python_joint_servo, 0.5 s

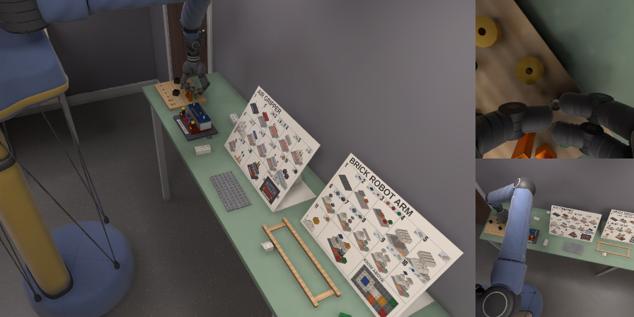R joints 92 12 -130 84 -51 5 -140, 798 -36 31, 0 -1 -100, 54 -84 0, 1, tips 0 -13 158, 15 13 161, -15 9 159. Torso joints 918. Base. Camera -207 -1364 1004, 54 54 -65, 73 -69 4
arm.servo_j([1.600, 0.214, -2.264, 1.460, -0.895, 0.094, -2.446])
arm.gripper.move(0.001)
arm.move_thumb(0.000, -0.013, 0.158)
arm.move_index(0.015, 0.013, 0.161)
arm.move_middle(-0.015, 0.009, 0.159)
torso.move(0.918)
base.move(0.000, 0.000, 0.000)

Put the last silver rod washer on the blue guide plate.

arm.servo_j([1.614, 0.269, -2.211, 1.514, -0.941, 0.073, -2.254])
arm.gripper.move(0.000)
arm.move_thumb(0.000, -0.011, 0.157)
arm.move_index(0.015, 0.009, 0.159)
arm.move_middle(-0.015, 0.009, 0.160)
